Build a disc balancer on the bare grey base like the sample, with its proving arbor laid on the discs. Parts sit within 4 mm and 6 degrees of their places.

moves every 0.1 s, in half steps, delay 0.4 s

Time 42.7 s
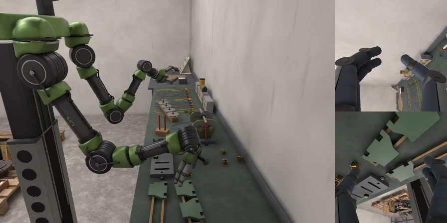C520 R522651463482597513447501415117t500432646i512567647m488567647e439616441 L513573625586502550498600499035t500527645i512474647m488475646e417619568

B488437573
B488443567
B489451558
B491461547
B494472533
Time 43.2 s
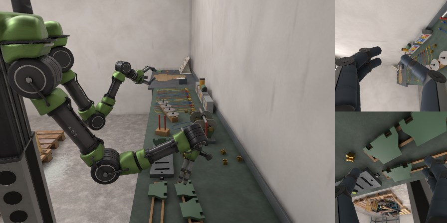C520 R524650468479597509470502405117t500432646i512567647m488567647e449616427 L474572622571502570499600499035t500527645i512474647m488475646e395619545

B496485518
hold
hold
hold
hold
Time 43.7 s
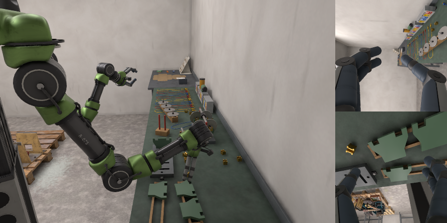C520 R525651473478597504490502401117t500432646i512567647m488567647e459616418 L445571614556502583499600499035t500527645i512474647m488475646e383619523

hold
hold
hold
hold
hold
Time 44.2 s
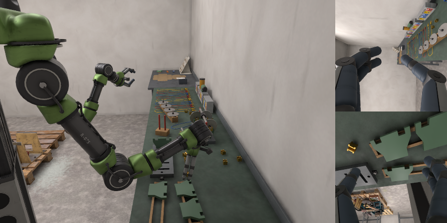C520 R524651475478597504490502400117t500432646i512567647m488567647e458616418 L444572616556502583499600498035t500527645i512474647m488475646e383619523

hold
hold
hold
R499500497 L498500496
R499510497e502510501 L499510497e502512501
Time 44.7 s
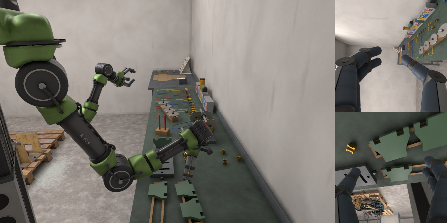C520 R524651474478597504490502401117t500432646i512567647m488567647e458616418 L445572615556502583499600498035t500527645i512474647m488475646e383619523

R498528499e502528501 L498528499e502528501
R498546499e502544501 L498546499e500546500
R498558499e502552501 L498556499e499554497
R498556499e502554501 L499556497e499554497
R499546497e503552502 L499546497e504552505
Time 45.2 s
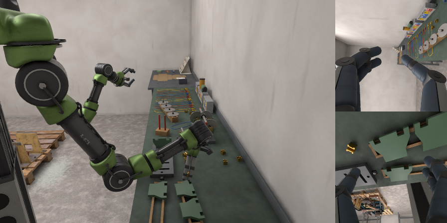C520 R524651474478597504490502401117t500432646i512567647m488567647e458616418 L444572615556502583499600499035t500527645i512474647m488475646e383620523

R499528497e503536502 L498526496e506534506
hold
hold
hold
hold
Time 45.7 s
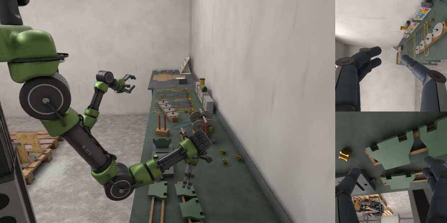C520 R524663474478597504490502401117t500432646i512567647m488567647e458629418 L445584615556502583499600498035t500527645i512474647m488475646e383632523

hold
R497516501
R497536505
R497556505
R497566505501500498500
R496562502
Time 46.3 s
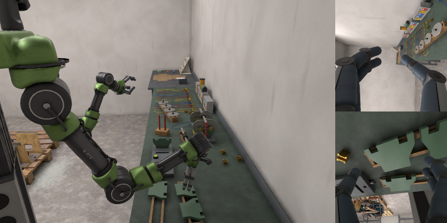C520 R524664474478597504490502401117t500432646i512567647m488567647e458629418 L444585615556502583499600499035t500527645i512474647m488475646e383632523

R497550501
R498530499
hold
hold
Rt500504500i500497500m500496500
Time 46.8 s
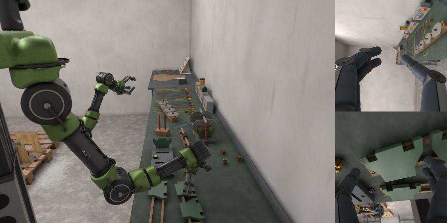C520 R524674475478597504490502401117t500432646i512567647m488567647e457630418 L444585615556502583499600498035t500527645i512474647m488475646e383632523

Rt500512500i500489500m500488500
Ri500489500
Rt500503500i500499500m500496501
Rt500511503i500491503m500492503
Rt500521502i500482503m500486503
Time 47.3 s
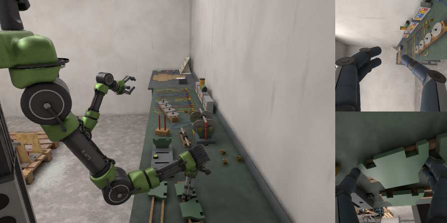C520 R524678475478598504490502401114t500434646i512565647m488567646e456630418 L444585615556502583499600498035t500527645i512474647m488475646e383632523

R498500499t500525502i500477503m500482503
R498486499t500525500i500474501m500481501
R498468499t500524500i500472501m500481501
R498442499m500483501
R499424497t500525500m500484501
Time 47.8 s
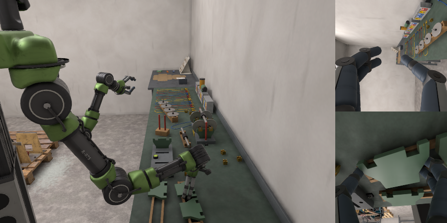C520 R524678475478598504490502401104t500441646i512563647m488561647e457630418 L444585615556502583499600498035t500527645i512474647m488475646e383632523

R499424497 L497498498
R498438499
R498462499
hold
hold
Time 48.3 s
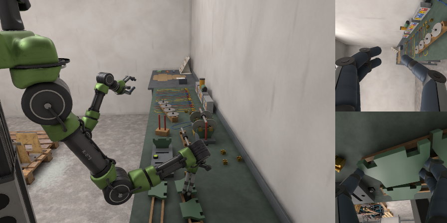C520 R524669475478598504490502401101t500442646i512563647m488558647e457630418 L445585615556502583499600498035t500527645i512474647m488475646e383632523

R498496499
hold
hold
hold
R493492512506494494500
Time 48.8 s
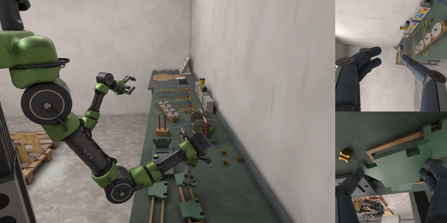C520 R524663475478598504490502401101t500442646i512563647m488558647e458629418 L445585615556502583499600498035t500527645i512474647m488475646e383632523

R484486527514488488500
R471478552527478479500
R461474570535468472500
R454472589545460464500
R447472601551454458500
R444474609555452456500
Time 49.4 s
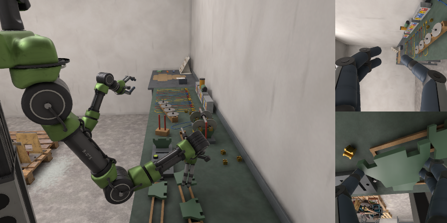C520 R522661479484598510496509401101t500442646i512563647m488558647e456630418 L445585615556502583499600498035t500527645i512474647m488475646e383632523

R443476610557452455500
R445480611557452455500
R446486610557450455500i500472502m500485501
R448490611557450455500
R448496611557450455500
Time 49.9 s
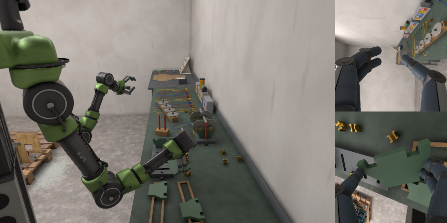C520 R513656499503592538530536412101t500442646i512563647m488558647e448633417 L444585615556502583499600498035t500527645i512474647m488475646e383632523

R448498611556452457500
R448502611555452456500
R450506607553452457500
R453512605553454457500
R460522595549458462500
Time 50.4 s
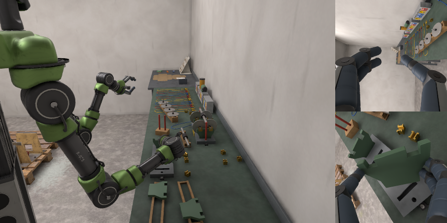C520 R503654524509567574571547448101t500442646i512563647m488558647e443634418 L445585615556502583499600498035t500527645i512474647m488475646e383632523

R463532581541464466500
R474540552528476477500
R485540526514486488500
R494528506
hold
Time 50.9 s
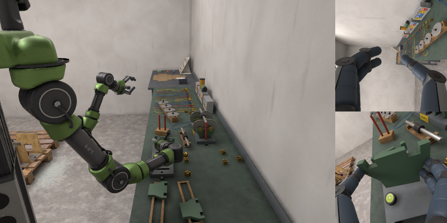C520 R493656548497533594594533492101t500442646i512563647m488558647e451629430 L445585615556502583499600498035t500527645i512474647m488475646e383632523

hold
hold
hold
hold
hold
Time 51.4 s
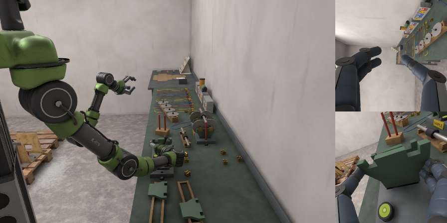C520 R490663553491525596597526503101t500442646i512563647m488558647e458622440 L444585615556502583499600498035t500527645i512474647m488475646e383632523

hold
hold
Ri500471502m500486501
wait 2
R498500496503500499500
R495504497505500499500
R495506497
R497508498
R498508499
R499508497
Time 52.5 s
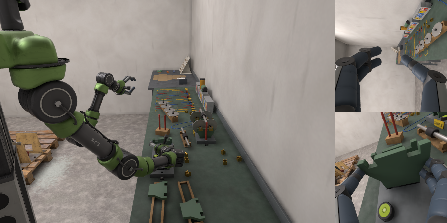C520 R490663553491525596597525503101t500442646i512563647m488558647e458622440 L444585615556502583499600498035t500527645i512474647m488475646e383632523

R499504497
hold
hold
hold
R499504497
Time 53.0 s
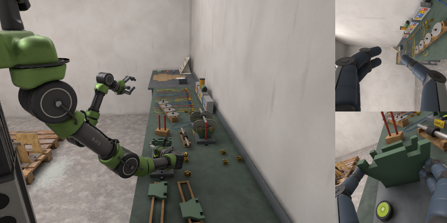C520 R490666553491524597597525503101t500442646i512563647m488558647e459621441 L444585615556502583499600498035t500527645i512474647m488475646e383632523

R499510497
R498516496
R498516496t500519501i500478502m500490501
R498512496t500506501i500492502m500497501
Rt500499500i500501500m500501500
Rt500498500i500502500m500502500
Rt500497500i500503500m500503500
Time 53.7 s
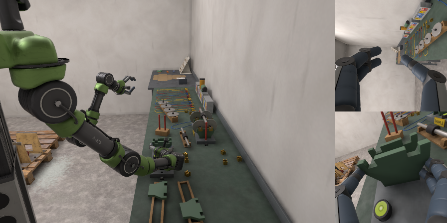C520 R490668553491523597597525503101t500442646i512563647m488558647e460619443 L444585615556502583499600498035t500527645i512474647m488475646e383632523

Rt500496500i500504500m500504500
Rt500493500i500504500m500505500
Ri500501500
Ri500498500
Ri500497500
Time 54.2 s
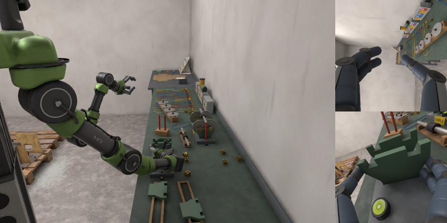C520 R490669553491523597597525503109t500438646i512567647m488562647e461619444 L444585615556502583499600498035t500527645i512474647m488475646e383632523

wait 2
R502492478m500500499
R506486455m500501499
R518468427494502499500
R529450408489504496500m500501500
R547432395477510496500
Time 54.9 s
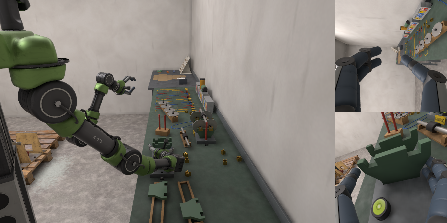C520 R490669553491524597597525503116t500432646i512566647m488566647e460619443 L444585615556502583499600498035t500527645i512474647m488475646e383632523

R562426388466516498500
R577434383454524503500
R586450379448532509500
R589470374444538515500
R589482371444544523500
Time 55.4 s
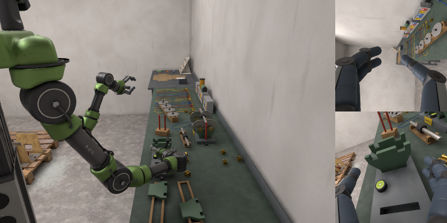C520 R495661537494532594597523498117t500432646i512566646m488567647e453628429 L444585615556502583499600499035t500527645i512474647m488475646e383632523

R584492368446548528500
R577498364447552531500
R570506360449556535500
R562510358450560537500
R552514354449564542500
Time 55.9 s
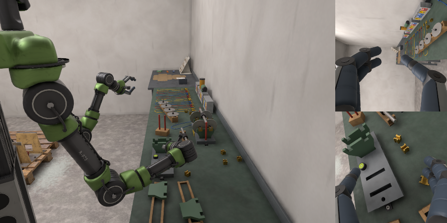C520 R516654507512569572588526460117t500432646i512566646m488567647e450632417 L445585615556502583499600498035t500527645i512474647m488475646e383632523

R542516352452566546500
R532520349451570550500
R522522350455574552500
R509522361457572551500
R499522378463566550500
